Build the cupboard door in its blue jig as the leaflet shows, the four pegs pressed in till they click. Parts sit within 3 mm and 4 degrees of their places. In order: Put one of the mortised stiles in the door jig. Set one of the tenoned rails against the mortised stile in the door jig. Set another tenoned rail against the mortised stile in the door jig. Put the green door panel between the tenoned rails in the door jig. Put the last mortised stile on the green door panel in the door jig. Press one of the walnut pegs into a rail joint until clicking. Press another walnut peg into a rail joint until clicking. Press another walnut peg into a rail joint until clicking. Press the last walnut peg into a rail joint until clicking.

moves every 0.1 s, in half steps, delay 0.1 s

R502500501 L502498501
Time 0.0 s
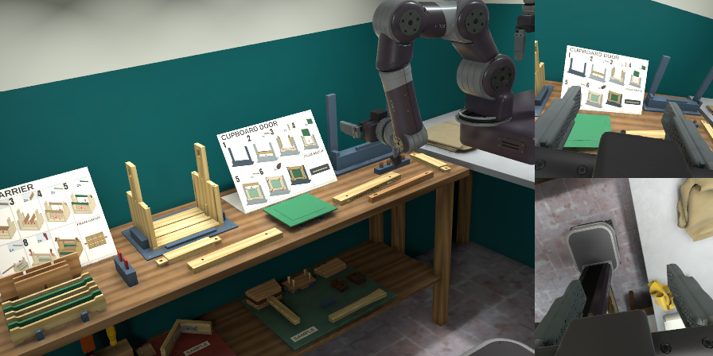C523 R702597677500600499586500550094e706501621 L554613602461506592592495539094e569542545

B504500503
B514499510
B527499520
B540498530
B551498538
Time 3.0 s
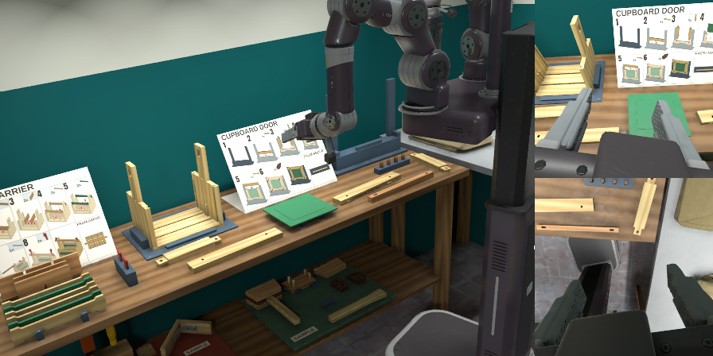C523 R637597729500600499567500574094e658501676 L507629615455550574589526537070e546532577

L450552506435526502500
L449554508435526502500
L448560506436528503500
L449564508438528505500
L448570509436528506500
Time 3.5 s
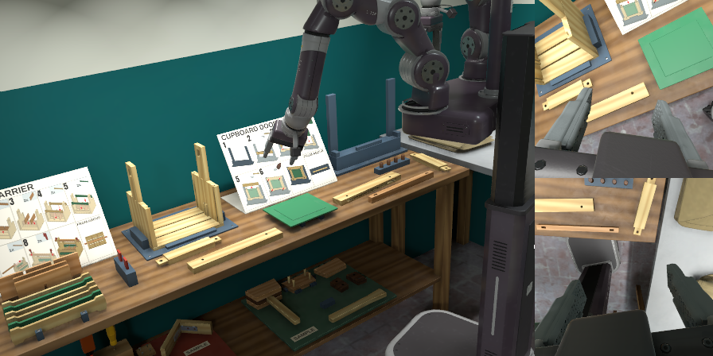C523 R637597729500600499567500574094e658501676 L494645617468584544592538494070e540533593

L449576511438530508500
L453582509438530508500
L456588506438530510500
L460590505439530515500
L466592502440530516500
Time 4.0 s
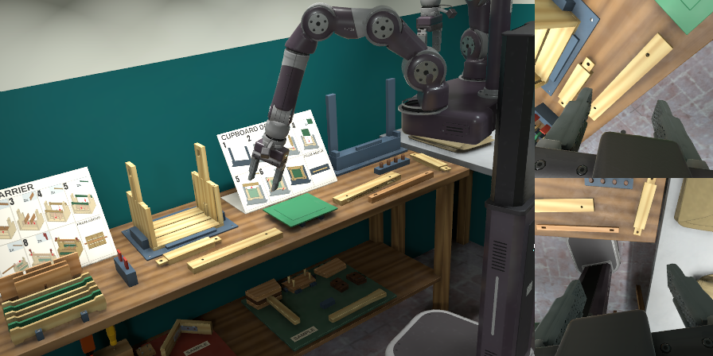C523 R637597729500600499567500574094e658501676 L481667620467594502581530449070e531551611

L470592498439530518500
L475590497439528520500
L480584494443526522500
L486572491449524522500
L492554491459520518500
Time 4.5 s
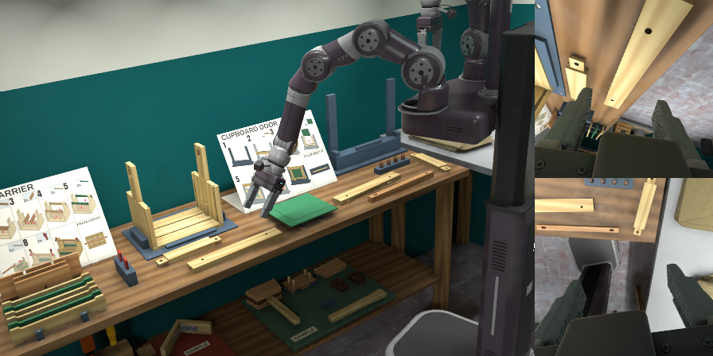C523 R637597729500600499567500574094e658501676 L473690619448579467561507421070e532582626

L499534493473512512500
L503518494487506507500
hold
hold
hold
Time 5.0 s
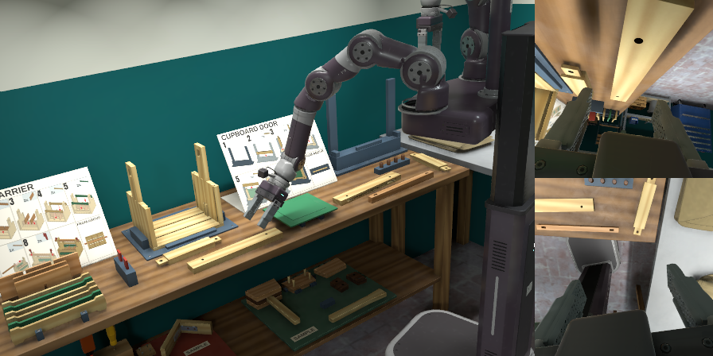C523 R637597729500600499567500574094e658501676 L473695618441571461556500417070e533591628

hold
hold
hold
L503496497
hold
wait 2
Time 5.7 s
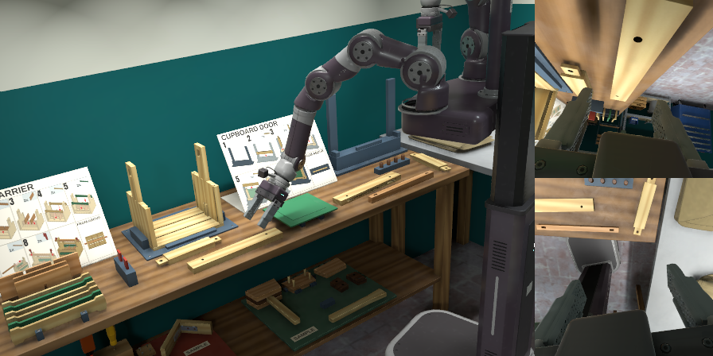C523 R637597729500600499567500574094e658501676 L473694618441571461556500417070e533591628

L504508499
L506516497
L507528496
L509538497500502500500
L507542496
L503540494
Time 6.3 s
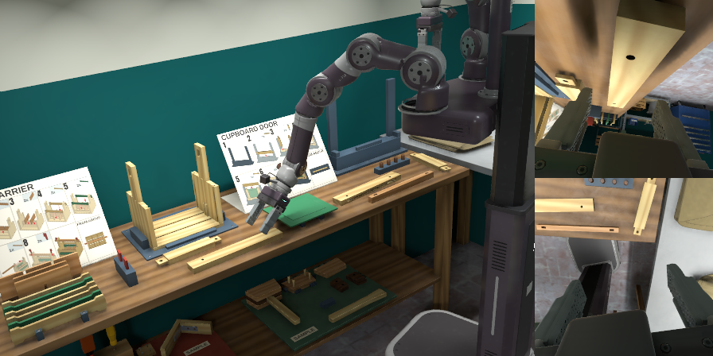C523 R637597729500600499567500574094e658501676 L474702617441571461555500417070e534599627

L497536494
L496530496
L497520497
L500512497
hold
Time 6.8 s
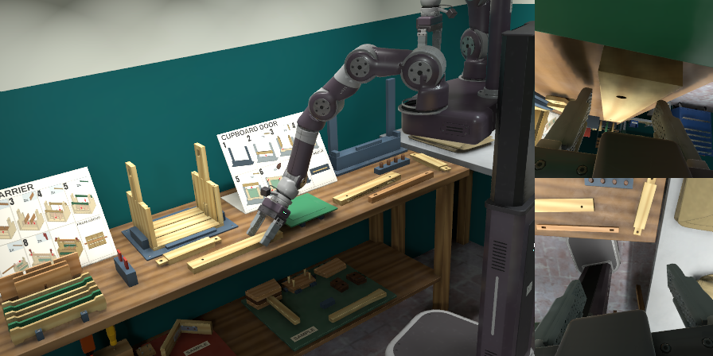C523 R637597729500600499567500574094e658501676 L473710616441571461555500417070e535607626

hold
hold
L501500499500500500460
L501500499500500500460
L501498499500500500460
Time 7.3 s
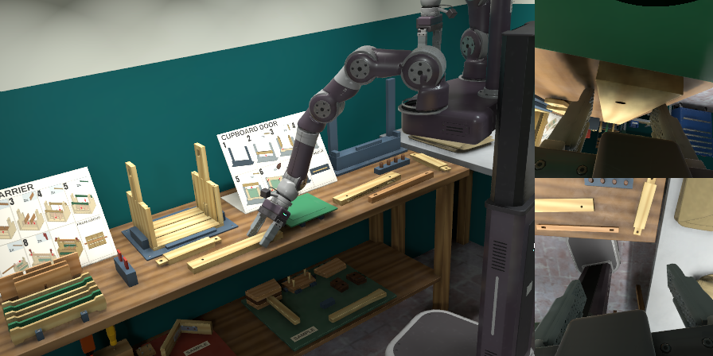C523 R637597729500600499567500574094e658501676 L473711616441571461555500417045e535607626

L500496500500500500490
L500496500500500500490
L503498500500500500490
hold
hold
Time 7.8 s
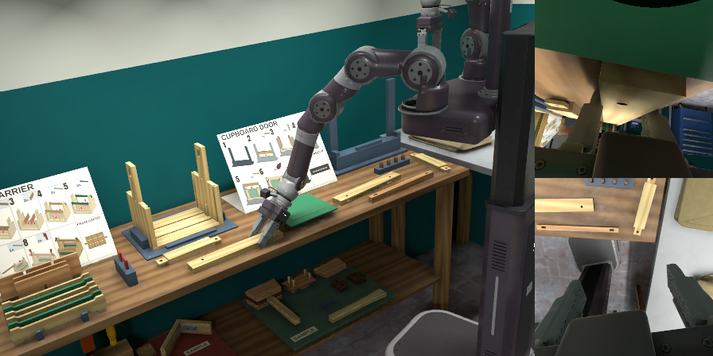C523 R637597729500600499567500574094e658501676 L473711616441571461555500417045e535607626

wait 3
R486502494499500504460 L501490499
R465506487494502508460 L501480499
R432512476490504515467 L503464500500500497500
R407516468486504522500 L504448501502500490500
R389518463484504527500 L517430506505502476500
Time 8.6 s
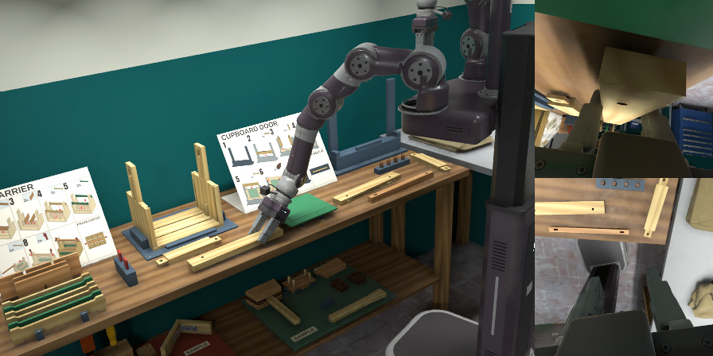C523 R627599725493600494568509572050e655502680 L474706616443572462555499416045e533599626

R383520460484504529500 L531416512509504461500
R382518459483506531500 L549404522515504452500
R383516460483506531500 L565394535519506451500
R382516462481506532500 L576392546523508458500
R382518462481506532500 L580396553527510468500
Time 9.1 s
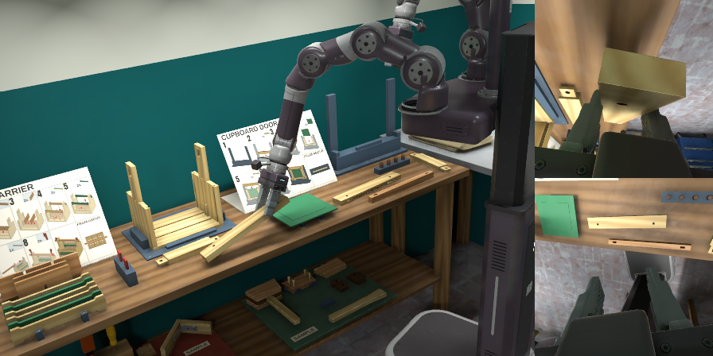C523 R596605715469593481566535566050e645505688 L485682622471592475549491413045e529562626

R382516462483506531500 L581402563530512479500
R382516462483506531500 L584404569531516489500
R383514460483506531500 L584410575534520498500
R385514462483506531500 L584414577535522505500
R394512466484506529500 L584424575535524510500
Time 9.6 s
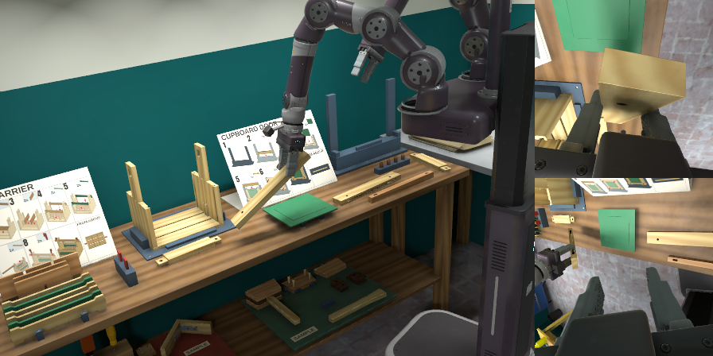C523 R565610705447579469557561555050e629513695 L505657640480598505535512407045e542534625

R404510470487506527500 L584430572534526515500
R424506476488504522500 L588432576535532519500
R445504481491502517500 L595430580538538525500e582460490
R470502490496502510500 L601426581538542527500e574464490
R489500497e493508501 L602424576539546529500e572474485
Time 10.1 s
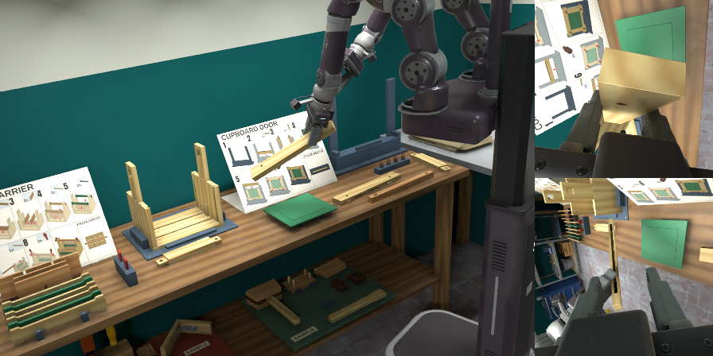C523 R543613699433564463547575546050e619521697 L530636661469584546499548412045e565522622

Re496498501 L602426571538550527500e562482484
L600428565535550527500e545484492
Re499498501 L581440549527540522500e523484503
L555456533520530514500e510490507
L529476519511516509500e501496504
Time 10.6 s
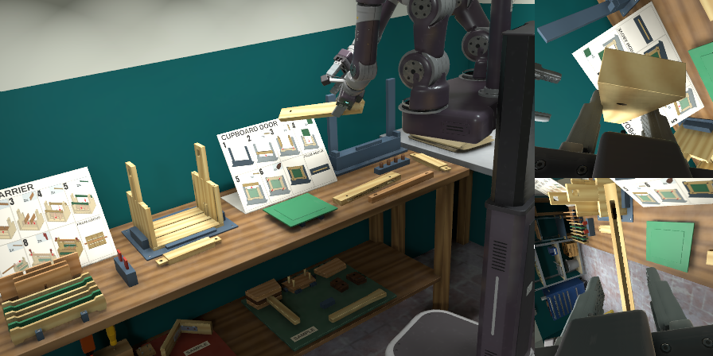C523 R543613699432564463546576546050e618521698 L551621674476563574460563433045e576518620

Re500498500 L513488507506506503500e499498504
hold
R503496497
hold
hold
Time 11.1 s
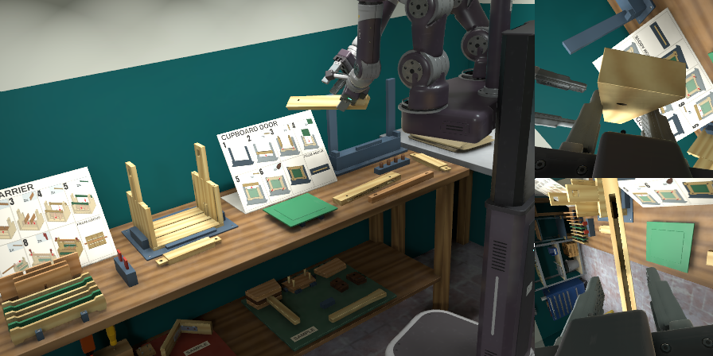C523 R543612699432564463546576546050e618521697 L553619676478560577456564437045e576517620

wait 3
R503498497
L501496499501500501500
hold
L501498499
hold
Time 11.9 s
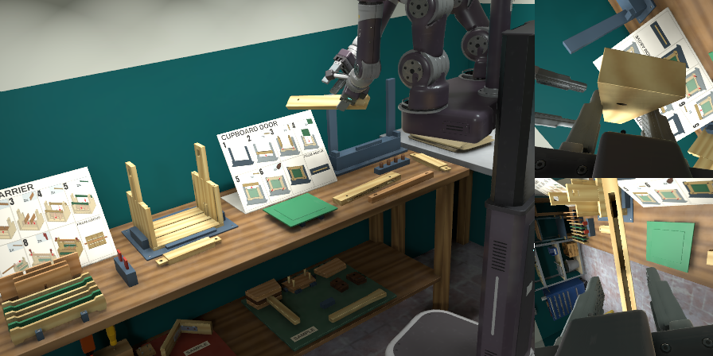C523 R543612699432564463546576546050e618521697 L553619676478560577456564437045e576517620

hold
R496504493
R487512484499500499500
R479522476496500496500
R475528474
R473528476
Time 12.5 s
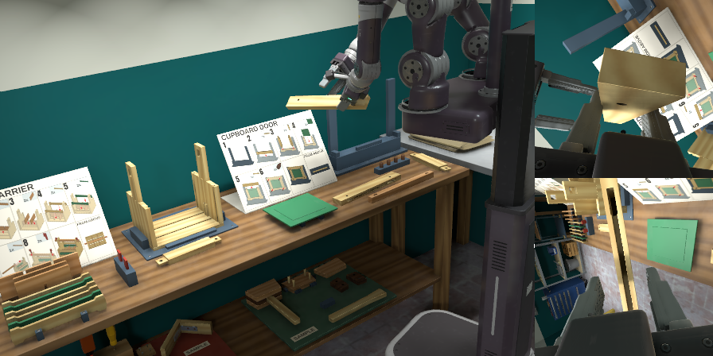C523 R539617694434564462548576544050e613524697 L553619676478560577456564437045e576517620

R476522481
R485516487497500500500
R492510491
R497502497500500500500
hold
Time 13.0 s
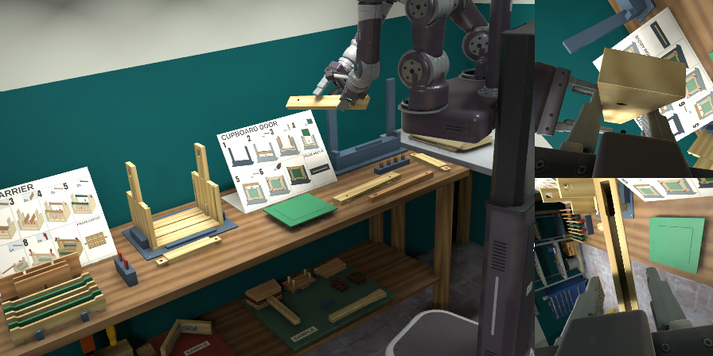C523 R534621692434564461548576544050e609528696 L553619676478560577456564437045e576517620

hold
R503498497500500500460
R503500497500500500460
R501500499500500500460
R503498500500500500490
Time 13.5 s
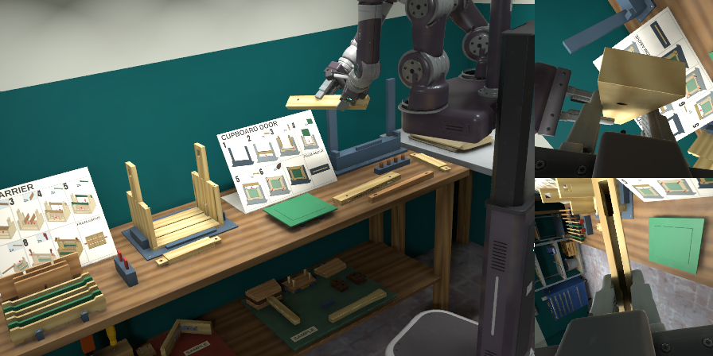C523 R534621691434564461548576544019e609528696 L553619676478560577456564437045e576517620

R503496500500500500490
R503498500500500500490
R501498499
hold
hold
R503498500500502500500
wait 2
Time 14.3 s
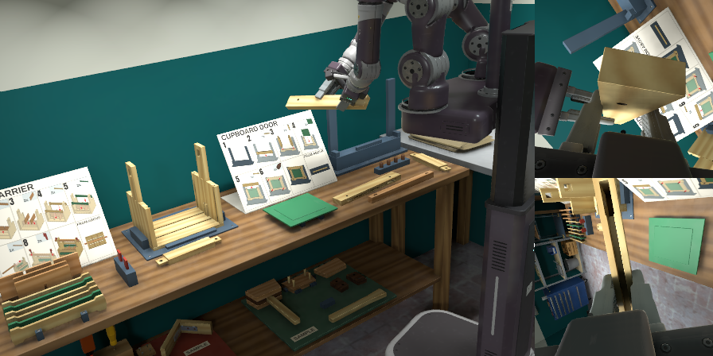C523 R535621692434564462548576544019e609528696 L553619676478560577456564438045e576517620

L503498500500500500521
hold
hold
hold
hold
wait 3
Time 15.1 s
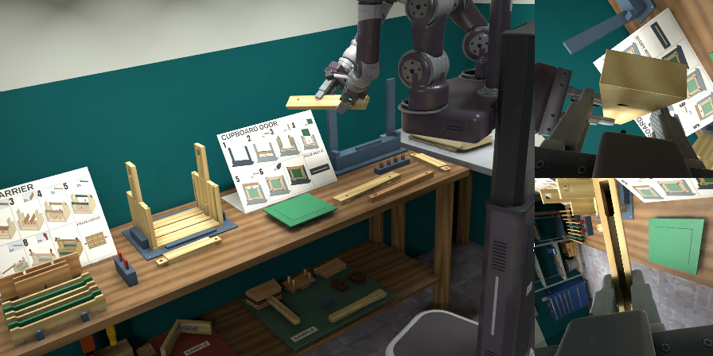C523 R534621692434564462548576544019e609528696 L553619676478560577456564438066e576517620

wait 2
R513508510506492500500 L506492489
R527522527514484500500 L509482477
R546544550524472499500 L512470463
R563560567533462499500 L515462455
R574570579537454500500 L513466459499500501500
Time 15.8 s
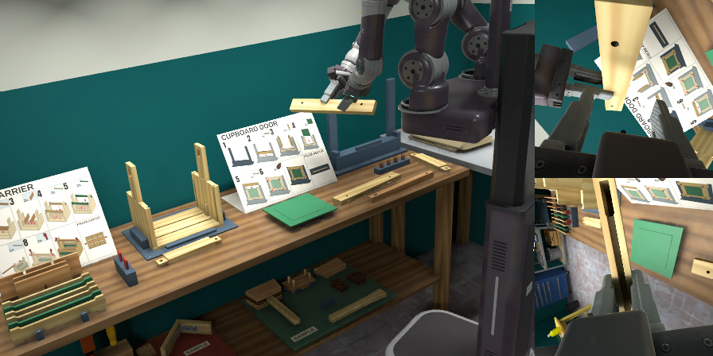C523 R543630701441571460538567564019e610532703 L555614669478560577456565438066e581513613

R580576582537452503500 L510478470
R581580586537450503500 L506488486
R579580587535450505500
R577578587537450506500
R577576587537452509500
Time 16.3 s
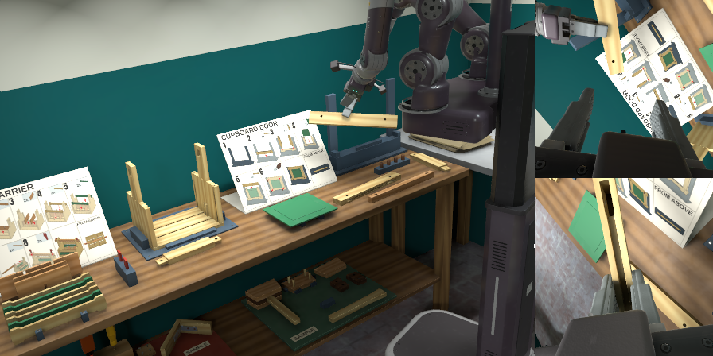C523 R562650724455580461498543590019e614545720 L556611666478560577455564437066e584510609

R575574589535454508500
R571572593534456506500
R565570598534458506500
R561570603534462503500
R547564605534468498500
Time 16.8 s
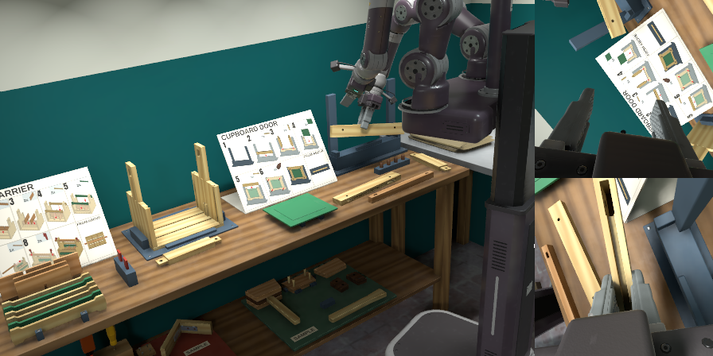C523 R580670749464588469459515590019e622562734 L556611666478560577455564437066e584510609

R531558601533474496500
R514542581526482495500
R504526552517490495500
R498510524510496496500
hold
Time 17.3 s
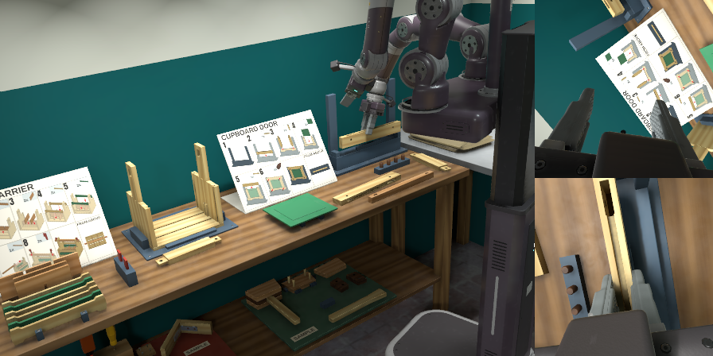C523 R584680767471594481445501584019e624574738 L556611666478560577455564437066e584510609

R499496499
hold
hold
hold
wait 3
R500496497 L500498494
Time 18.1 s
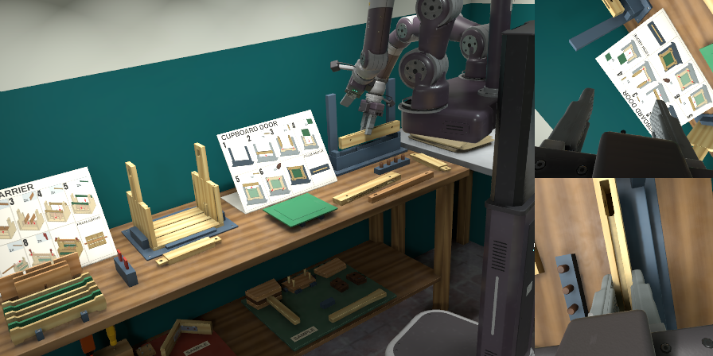C523 R584680767471594481446500584019e623574738 L556611666478560577455564437066e584510609

hold
hold
hold
R497498500
R491498503
R486502508
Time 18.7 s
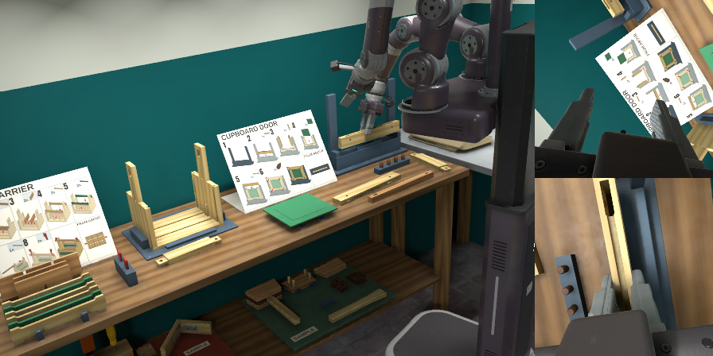C523 R582680767472594481446501584019e623575737 L556611666478560577455564437066e584510608

R484504513501500499500
R487508513
R491510508500500500500
R496514504
R500518500
